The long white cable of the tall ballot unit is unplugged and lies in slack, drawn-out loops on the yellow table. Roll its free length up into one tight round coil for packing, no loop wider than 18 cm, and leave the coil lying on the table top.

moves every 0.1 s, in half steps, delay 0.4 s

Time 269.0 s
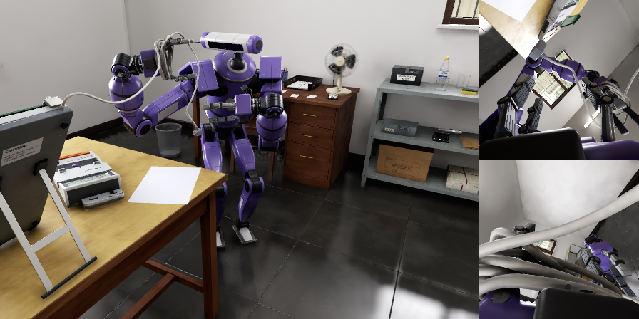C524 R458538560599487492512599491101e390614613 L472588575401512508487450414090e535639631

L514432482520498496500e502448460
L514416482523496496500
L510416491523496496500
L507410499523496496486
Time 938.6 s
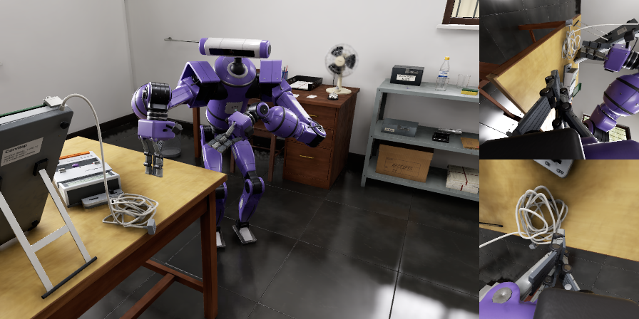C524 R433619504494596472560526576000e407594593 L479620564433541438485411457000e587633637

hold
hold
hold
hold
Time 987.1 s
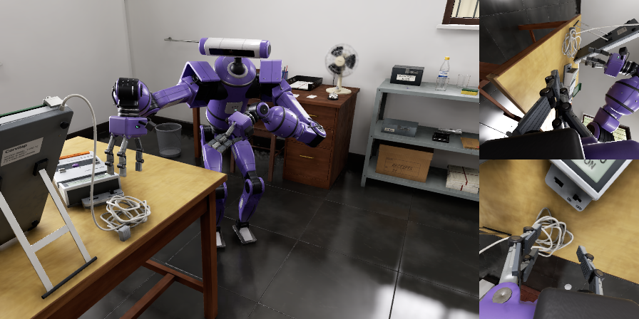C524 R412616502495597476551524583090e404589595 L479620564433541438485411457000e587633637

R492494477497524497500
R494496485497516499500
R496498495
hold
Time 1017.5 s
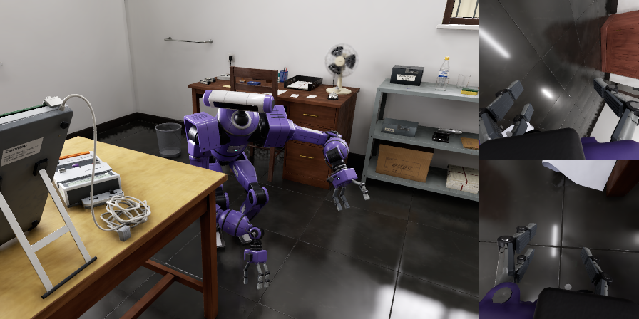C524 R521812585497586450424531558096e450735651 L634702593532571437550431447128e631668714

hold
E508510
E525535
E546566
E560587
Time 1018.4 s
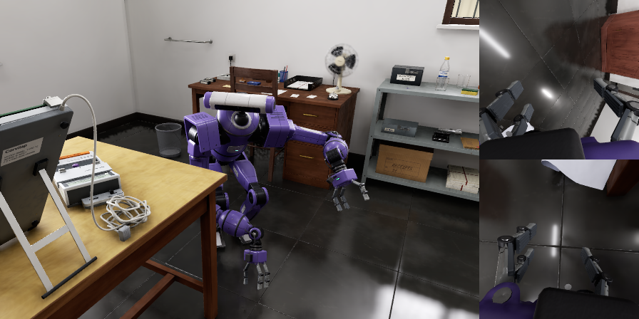C524 R521812586497587450424530558096e450736651 L634702593532571438550431447128e631669714

hold
hold
hold
hold
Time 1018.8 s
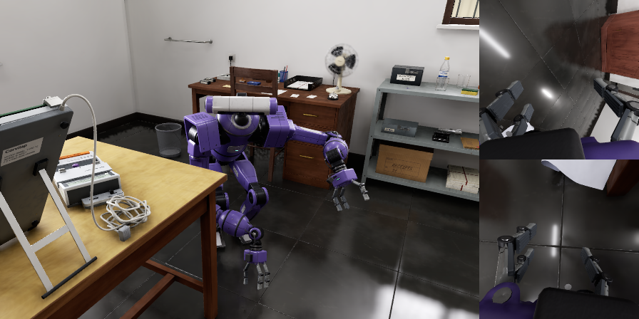C524 R521812586497587450424530558096e450736651 L634702593532571438550431447128e631669714

hold
E504490
E512469
E521446
E524437
E519450
hold
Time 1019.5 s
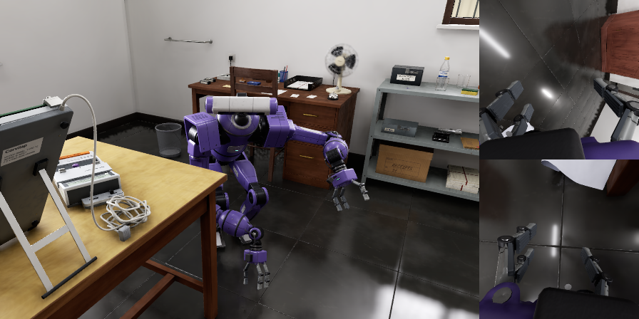C524 R521812586497587450424530558096e450736651 L634702593532571437550431447128e631669714

hold
hold
hold
hold
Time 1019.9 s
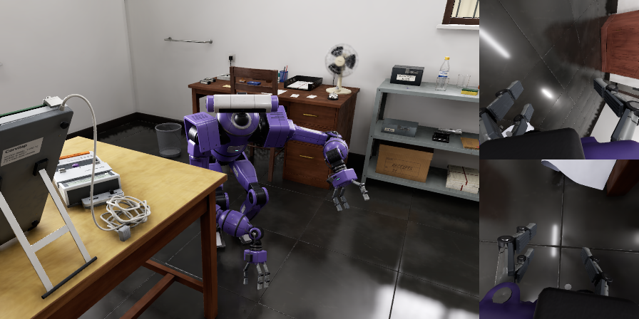C524 R521812586497587450424530558096e450736651 L634702593532571437550431447128e631669714

hold
R488500473500500504460
R476500446497500508460
R468500434497500510460
R470500436497500512500
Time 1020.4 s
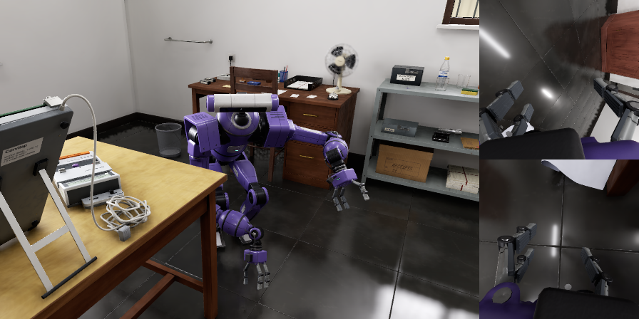C524 R521812586497587450424530558096e450736651 L634702593532571437550431447128e631669714

R470500438497500512500e505492454
R470500440497500512460
R468500438497500512460
R472500438497498512460
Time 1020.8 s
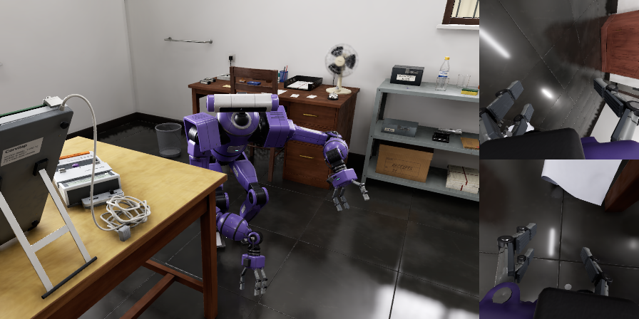C524 R516812574491585449423527557095e451735646 L634702593532571437550431447128e631669714

R470502440497498510460
R468504444497500510460
R464508447499500510464
R463514453499500508500
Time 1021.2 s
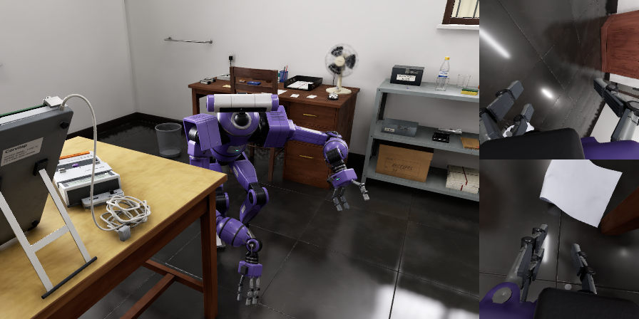C524 R510813561484583447420521557055e452733636 L634702593532571437550431447128e631669714

R459518457499500508500
R459520461499498508500e500488470
R460520463500498506500
R462520467500500504500
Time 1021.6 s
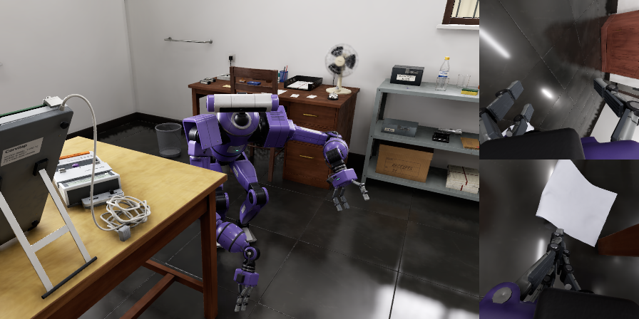C524 R502814548478581446419515556000e454730629 L634702593532571438550431447128e631669714

R468518474500500502500
R471516480
R475516486
R475516488
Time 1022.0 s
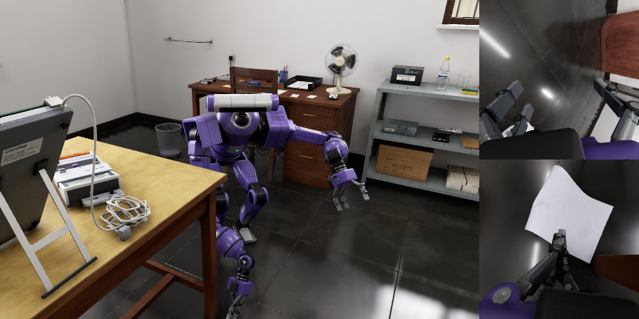C524 R494819540474579445417511555000e455728623 L634702593532571438550431447128e631669714

R475514490
R477512490
R486508495
R496504498
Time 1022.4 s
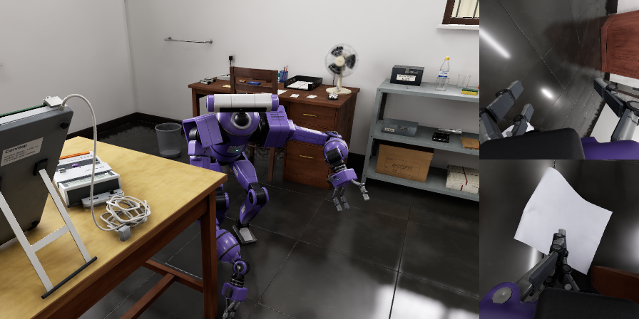C524 R488823536473579445417511555000e456726620 L634702593532571437550431447128e631669714

hold
R502500500500500502500
hold
hold
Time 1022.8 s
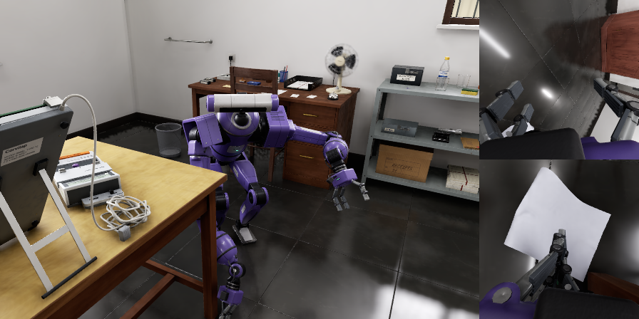C524 R484825534473579445417511555000e455726619 L634702593532571437550431447128e631669714

hold
hold
hold
hold
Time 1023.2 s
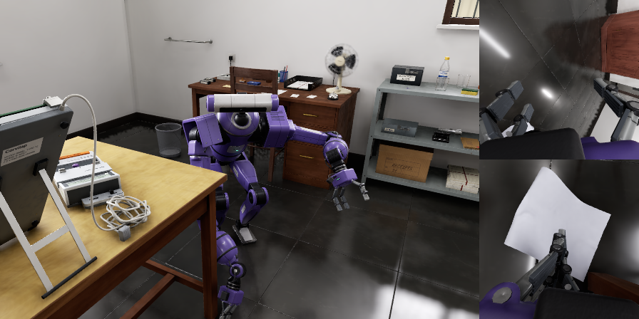C524 R484825534473579445417510555000e456726618 L634702593532571437550431447128e631669714

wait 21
R498506500
R498514500
R498516500
R500516500
R500518500
R500516500
hold
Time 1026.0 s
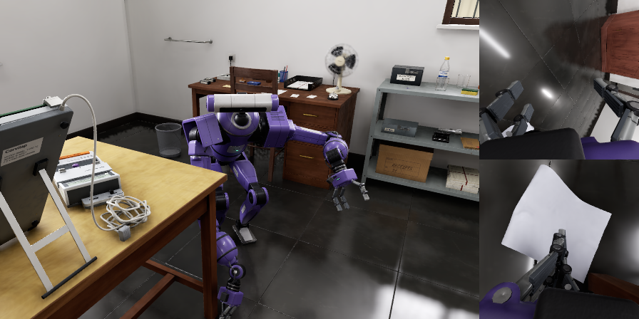C524 R483827534473579445417510555000e458725618 L634702593532571438550431447128e631669714

hold
R500500500
hold
hold
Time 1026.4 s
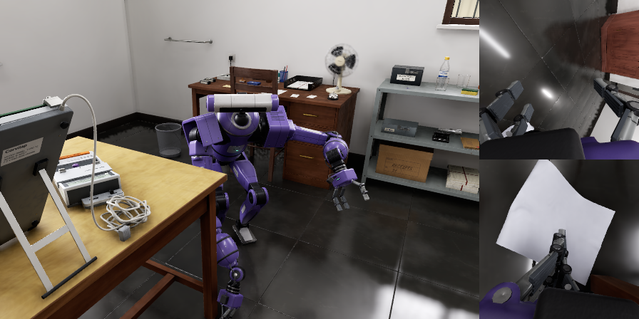C524 R483830534472579445417510555000e462724616 L634702593532571438550431447128e631669714

R500504500
R500506500
hold
hold
hold
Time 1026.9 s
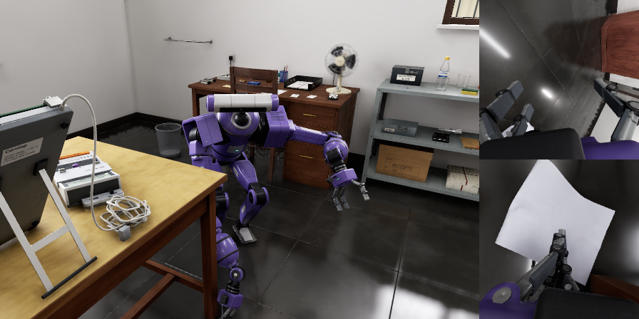C524 R483830534473579445417510555000e462724616 L634702593532571437550431447128e631669714

hold
hold
R500504500
R500506500
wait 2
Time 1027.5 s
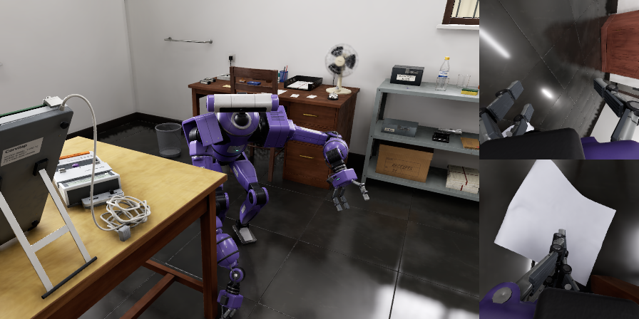C524 R483831534473579445417510555000e464724616 L634702593532571437550431447128e631669714

hold
hold
R500504500
R500506500
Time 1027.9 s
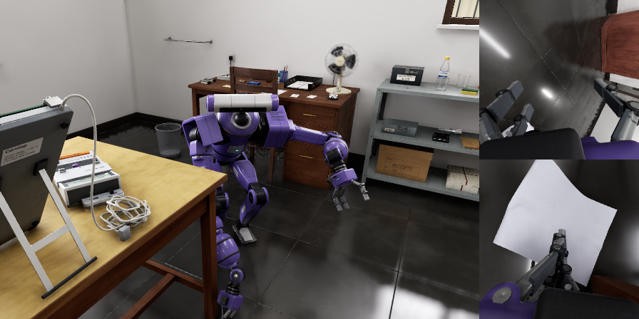C524 R483832534473579445417510555000e465723616 L634702593532571437550431447128e631669714

hold
hold
hold
hold
hold
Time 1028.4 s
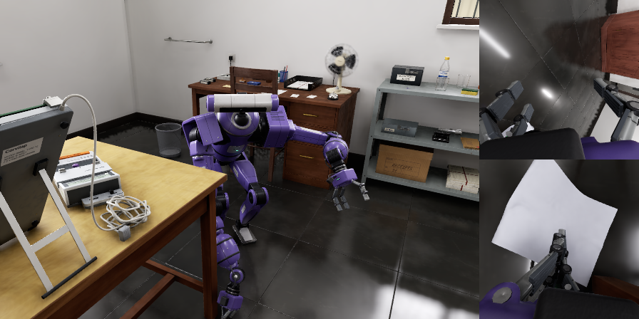C524 R483833534473579445417510555000e466723615 L634702593532571438550431447128e631669714

hold
R500504500
R500506500
hold
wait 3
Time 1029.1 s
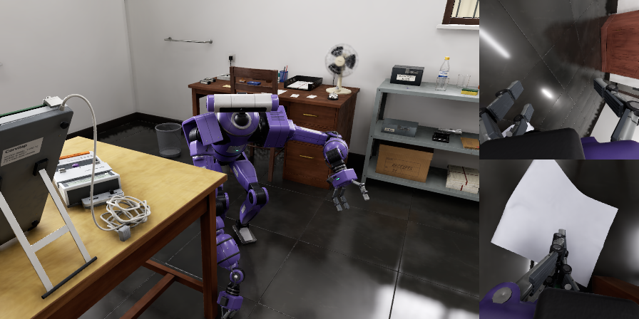C524 R483833534472579445417510556000e467723615 L634702593532571437550431447128e631669714

R500506500
R500508500
hold
hold
hold
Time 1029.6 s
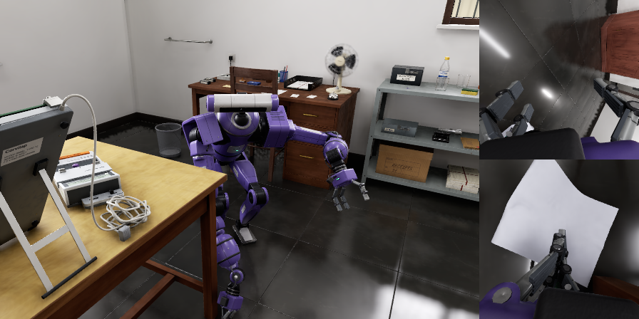C524 R483833533473579445417510555000e468722615 L634702593532571437550431447128e631669714

R496508506500500500500
hold
hold
hold
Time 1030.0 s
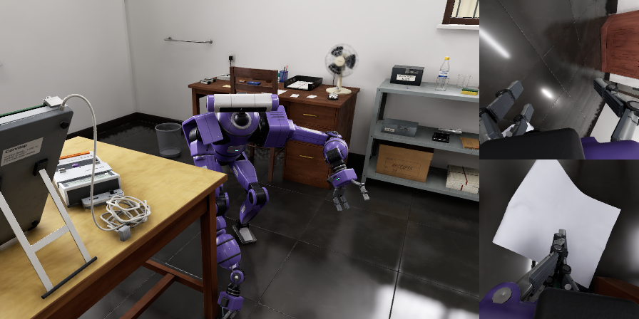C524 R484833533473579445417510555000e470721614 L634702593532571437550431447128e631669714

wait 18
R505506508
R515506511
R523506514
R525506514
R525506516
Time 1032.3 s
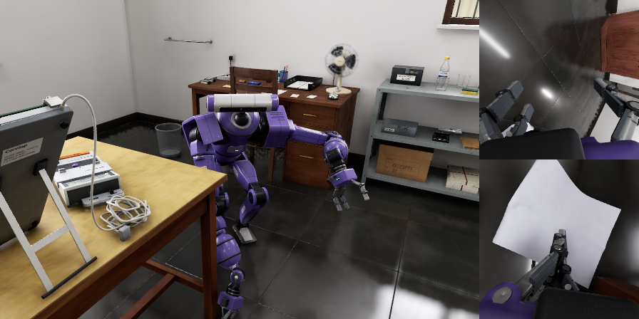C524 R484833533473579445417510555000e470722614 L634702593532571437550431447128e631669714

R525506516
R523506514
R525506514
R525504516
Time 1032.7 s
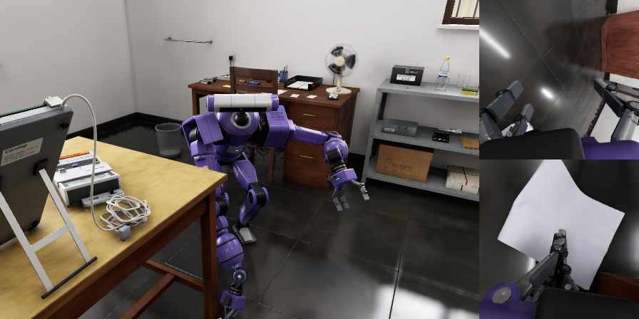C524 R487833534473579445417510555000e473721614 L634702593532571437550431447128e631669714

R525504516e528490502
R521502513e528490502
R521500511
hold
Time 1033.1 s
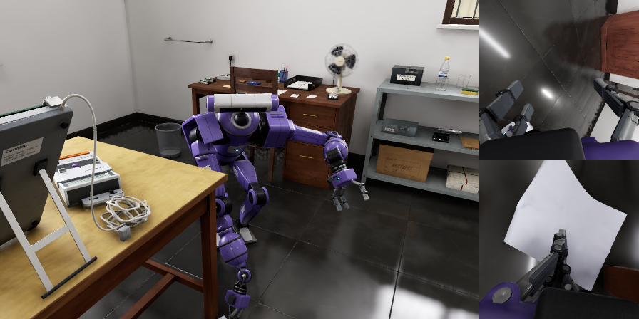C524 R492833536472579445417510555000e480719614 L634702593532571437550431447128e631669714

R504502502
hold
hold
hold
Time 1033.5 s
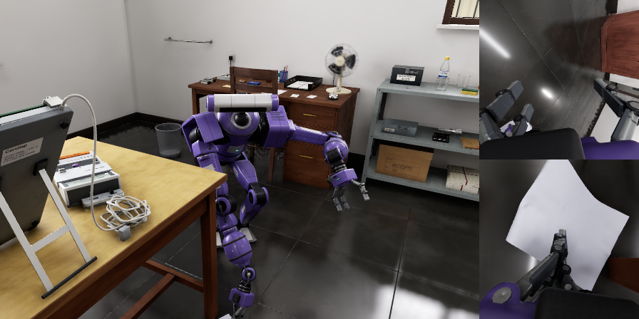C524 R497833539473579445417510555000e484717614 L634702593532571437550431447128e631669714

hold
hold
hold
hold
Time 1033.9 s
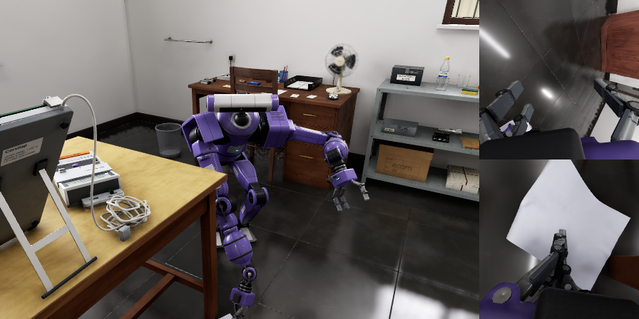C524 R497833539473579445417510555000e485717614 L634702593532571437550431447128e631669714

hold
hold
hold
hold
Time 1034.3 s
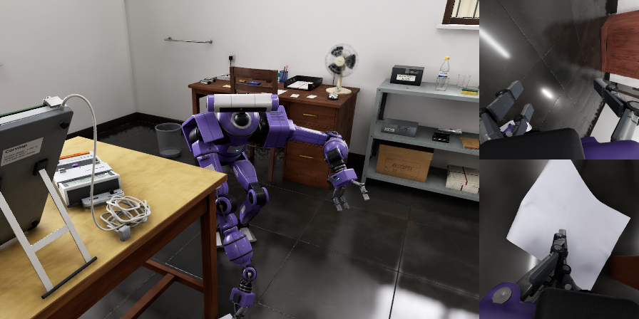C524 R497833539473579445417510555000e485717614 L634702593532571437550431447128e631669714

hold
hold
hold
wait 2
R500502502
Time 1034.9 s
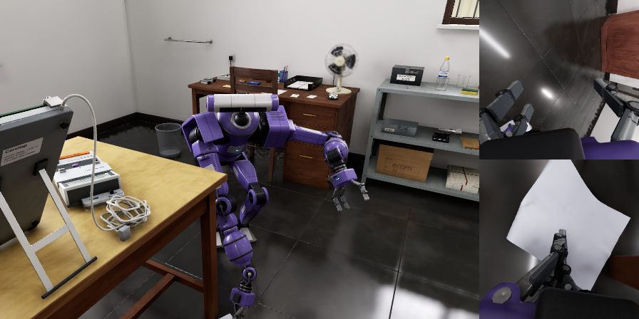C524 R497833539473579445417510555000e485717614 L634702593532571437550431447128e631669714

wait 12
R515506509500498498500
R527506518502496496500e475520516
R532506526502496494500e456530525
R526506526500498494500e464526524
R530506526502496494500e481518521
R530506526502496494500e487514519
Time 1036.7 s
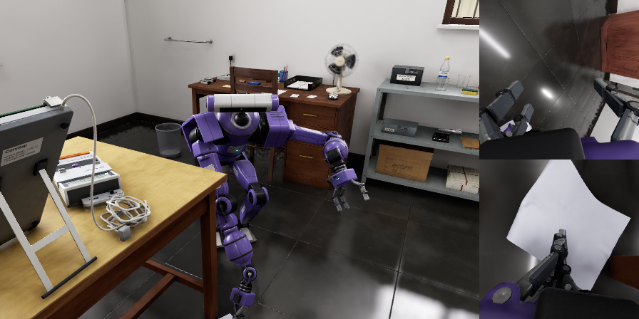C524 R498833539473579445417510555000e485717615 L634702593532571437550431447128e631669714

R528506526502496494500e489512517
R528506528503496492500e487514517
R528506530503496492500
R528506532502496494500
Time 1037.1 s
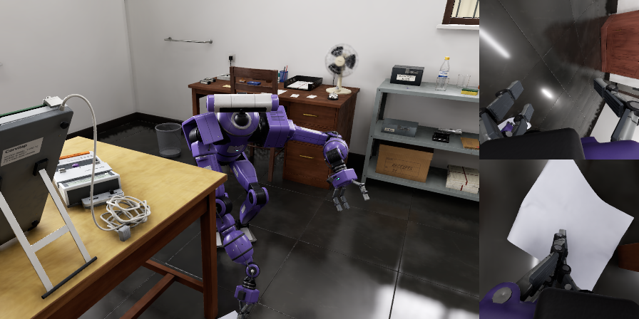C524 R505833544478581445416512552000e478722619 L634702593532571437550431447128e631669714

R528508532504494496500
R530508534504494494500
R530508536504494494500
R528508536504494494500
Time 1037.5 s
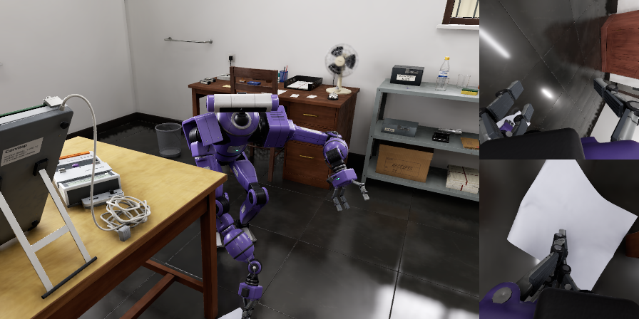C524 R511834549483582446415516550000e475725623 L634702593532571437550431447128e631669714

R528508536504494494500
R523508538504496494500
R519508539504498496500
R515508539504498496500
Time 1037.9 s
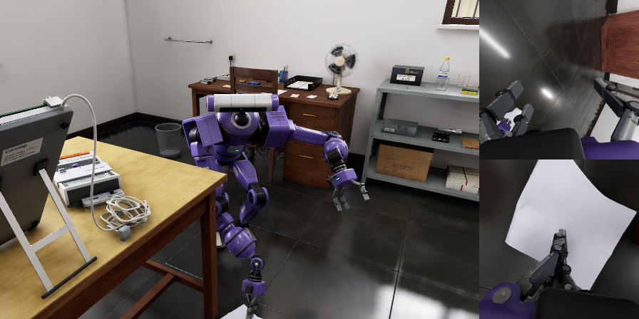C524 R517834556488584447413517547000e473727627 L634702593532571437550431447128e631669714

R513508541504498496500
R511508541
R509508541504500498500
R507508541504500498500
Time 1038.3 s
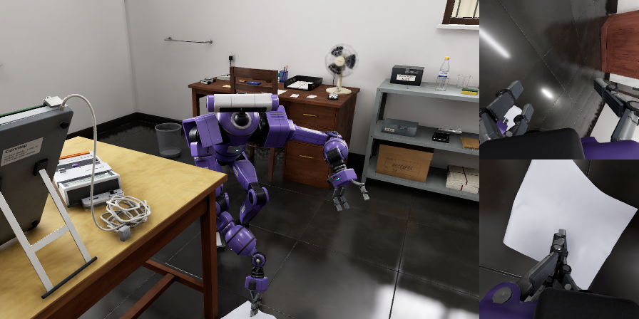C524 R522834562492586449413519545000e471729631 L634702593532571437550431447128e631669714

R505508540504500498500
R503508542504500498500
R497508540504500500500
R493506540504500500500e483506517
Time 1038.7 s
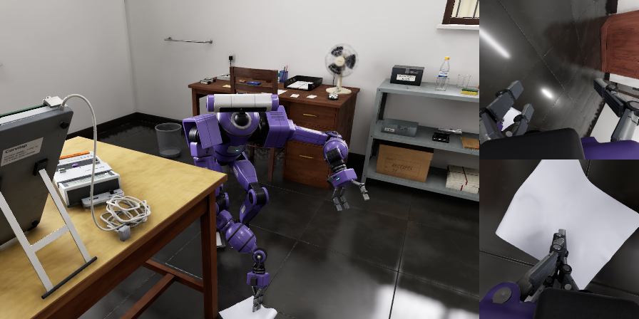C524 R525834570495587451413520545000e469731635 L634702593532571437550431447128e631669714

R489508539504502500500e481506517
R486508535
R485506537504502502500
R483506537504502502500e479504513
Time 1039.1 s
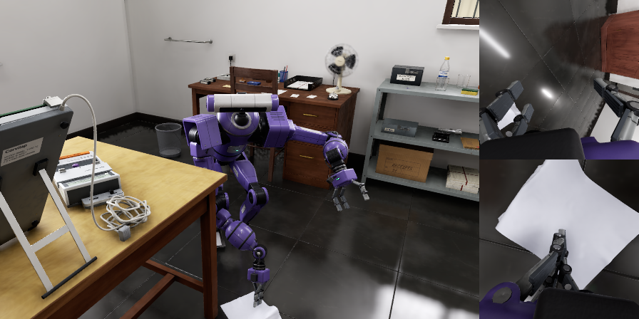C524 R526834578496588453413520545000e467733640 L634702593532571437550431447128e631669714

R485508537502502500500e476502502
R486508533502502500500e480502505
R488506523
hold
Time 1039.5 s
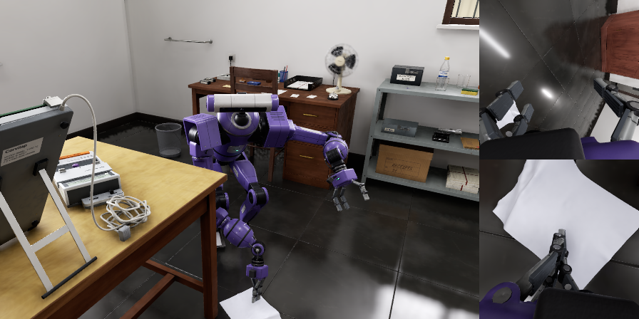C524 R524834585496589455414519547000e462734644 L634702593532571437550431447128e631669714

R496506506502500502500
hold
hold
hold
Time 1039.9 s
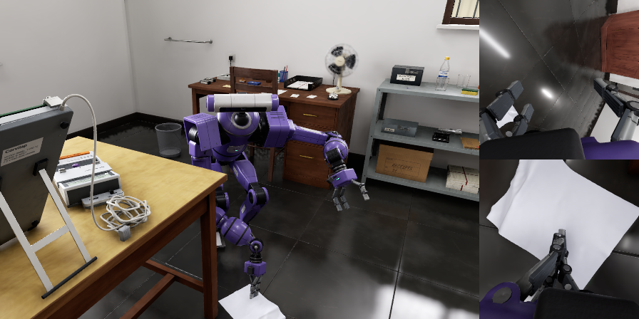C524 R522834591496590456414519548000e458735645 L634702593532571437550431447128e631669714

E502508
E507529
E513552
E516563
E513552
hold
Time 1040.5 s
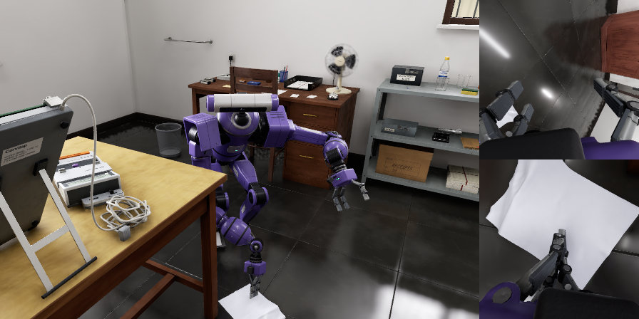C524 R522834591495590456414519548000e458735645 L634702593532571437550431447128e631669714

hold
hold
hold
hold
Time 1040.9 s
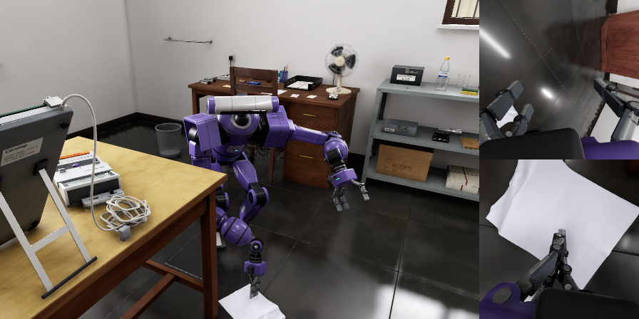C524 R522834591495590456414519548000e458735645 L634702593532571437550431447128e631669714

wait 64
R495496503502502500500
R494486503504504499500
R492478499506504497500
R490478499508506497540
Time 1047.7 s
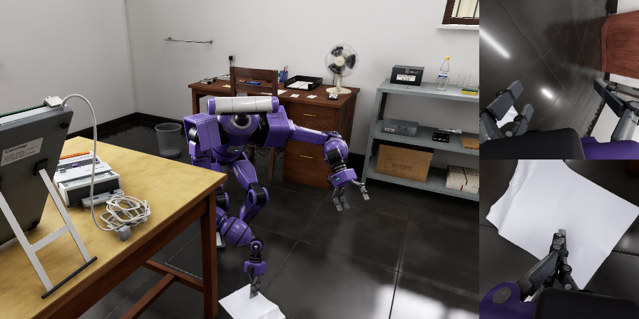C524 R522834591495590456414519548000e458735645 L634702593532571437550431447128e631669714

R484484498513510496540
R480490497517514494540
R474492496519516495540
R472494496521518493540
